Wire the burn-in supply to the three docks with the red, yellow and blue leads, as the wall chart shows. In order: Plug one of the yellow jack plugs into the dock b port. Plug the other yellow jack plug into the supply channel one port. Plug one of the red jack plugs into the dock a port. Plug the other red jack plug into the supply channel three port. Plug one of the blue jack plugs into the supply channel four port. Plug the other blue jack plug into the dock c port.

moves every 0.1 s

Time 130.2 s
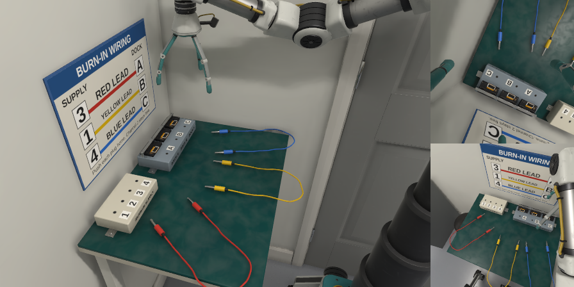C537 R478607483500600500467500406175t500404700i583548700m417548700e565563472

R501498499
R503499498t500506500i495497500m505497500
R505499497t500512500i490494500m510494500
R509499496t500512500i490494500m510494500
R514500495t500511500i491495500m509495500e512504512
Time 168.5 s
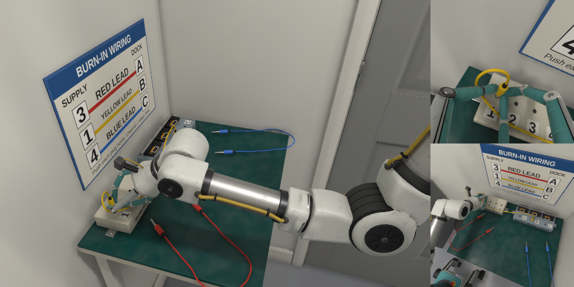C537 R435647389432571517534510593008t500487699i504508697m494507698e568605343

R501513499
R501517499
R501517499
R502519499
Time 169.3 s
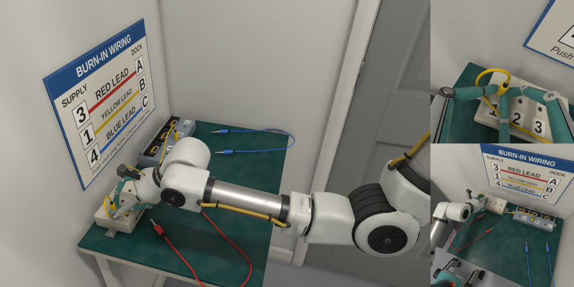C537 R435652389431570518534510593006t500488699i504507697m496507697e569605343

R500506499m527480484
R500499499t500523491i479483488m518485489
R500497499t500507497i497493497m502494498
R501497499t500498501i509500502m491500502
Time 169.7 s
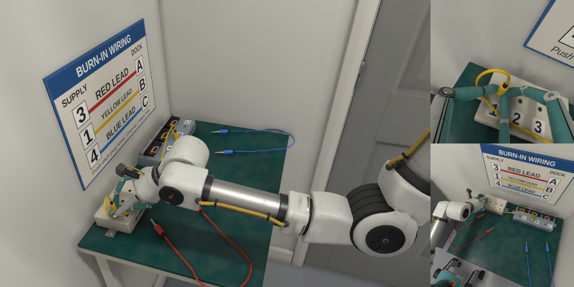C537 R435652389432571517534510593007t500487699i504508697m496507697e569605342

R504495498t500495501i512501503m488502503
R507491497i512501503m487502503
R512486495t500494500i508503501m484504503e512504497
R518480494t500498500i502501500e516506497
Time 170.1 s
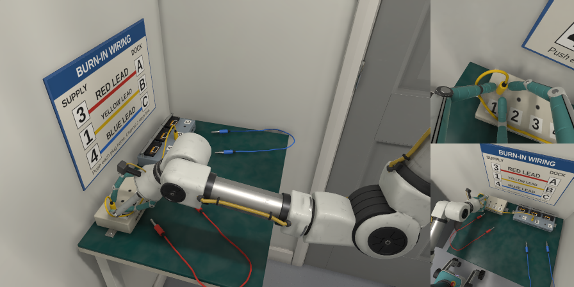C537 R437649388432571517534510593024t500481700i517509700m484508699e570606341

R524471493t500496500i502502499m489505501e523509505
R528463492m499502500e524509507
R528458491t500497500m503500499e520506504
R526456492t500499500m505499499e513503499
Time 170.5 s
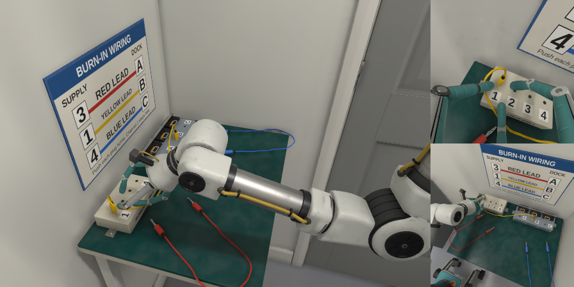C537 R446638386432571517534510593034t500478700i519511699m478512700e578609342

R519462493t500501500e505501497
R513472495
R507483496
hold
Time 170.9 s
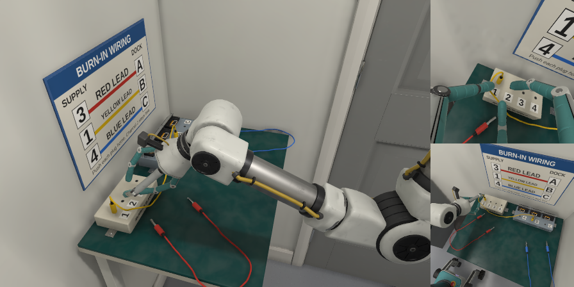C537 R451628385431571517534510593031t500479699i519511699m480511699e580609341

hold
R500498499
hold
hold
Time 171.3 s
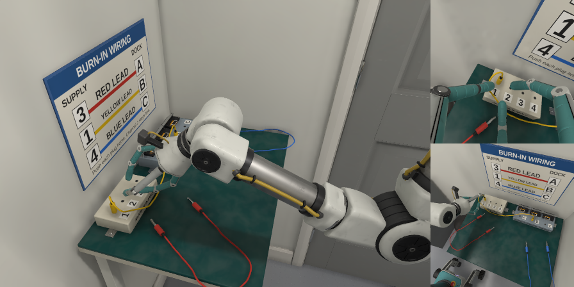C537 R451627385432571517534510593031t500479699i519511699m480511699e579609341

hold
R497505500501499500500
R491513502503498500500
R482528505506494499500
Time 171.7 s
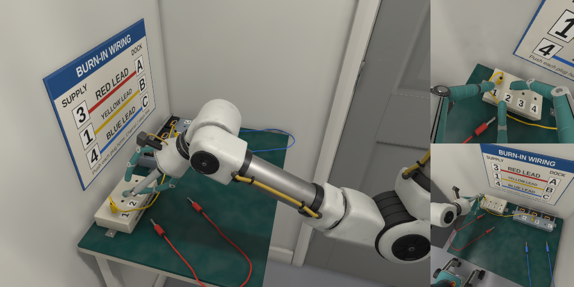C537 R450629385431571517533509594031t500479699i519511699m480511699e579609342

R474539507509491498500
R474541507508492498500
R477535507t500502500i498499500m502499500e488497517
R481526504t500505499i494497499m506497499e489496512
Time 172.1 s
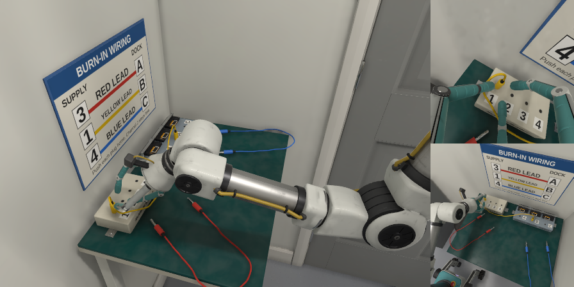C537 R441642388432571518525500597030t500479699i519511699m481511699e576608347

R485518503t500501500i499499500m502499500
R488512502
R491508501i502501501
R494505500
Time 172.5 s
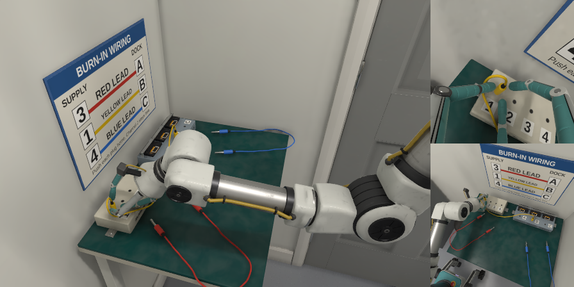C537 R436648389432571518525500597026t500481699i517510699m483510699e572607350

R497503500
R499502499
R500500499
Rt500499500
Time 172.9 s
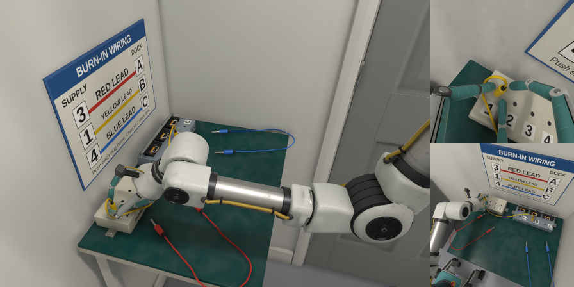C537 R435649389431571518525500597027t500480699i518510700m483510699e571607350

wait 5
Rt500499501
Rt500500501i498499500m501500500
Rt500502499i496498499m503498499
Rt500502500i499500500m500499500
R501500499t500501500m500499500
Ri499500500
Rt500505500i496497500m504498501
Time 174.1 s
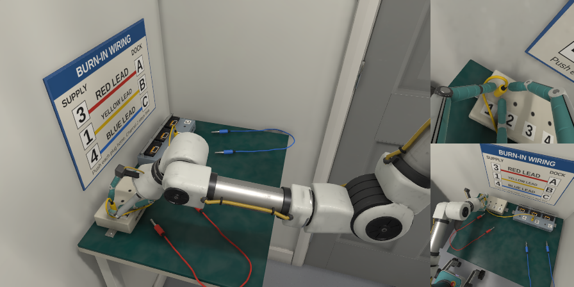C537 R435650389431571518525500597023t500482700i516509700m484509699e571607350

hold
Rt500501500i496497500m504498500
Ri496498500m505497500
Ri495498500m505497500
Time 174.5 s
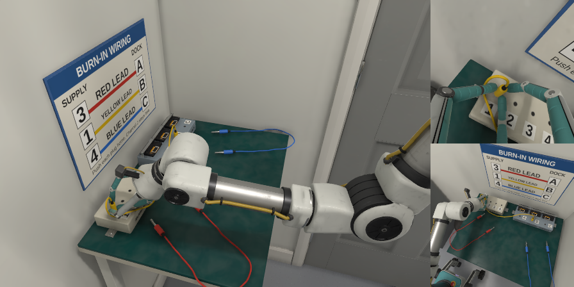C537 R435650389431571518525500597014t500484700i511506700m489506700e571607350

Ri500500499m501500500
Rt500507498i494496497m507496497
Rt500513496i487492494m513493494
R500499499t500516495i482489493m518489492
hold
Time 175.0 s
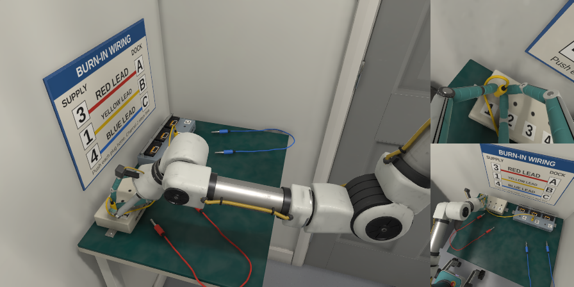C537 R435650389431571518525500597008t500485699i507506699m496506698e571607350

Rt500515495
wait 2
R501501498t500518493i481487490m516487491
R501503498t500528489i470481483m527480484
R501507498t500530487i466479480m531478481
R501510499t500530487
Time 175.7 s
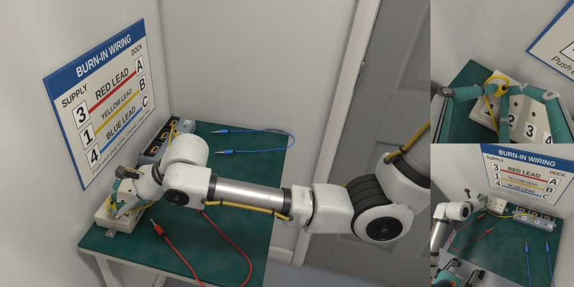C537 R435650389431570518525500597007t500486699i506506698m498507697e571607350

R501512499
R501513499
hold
hold
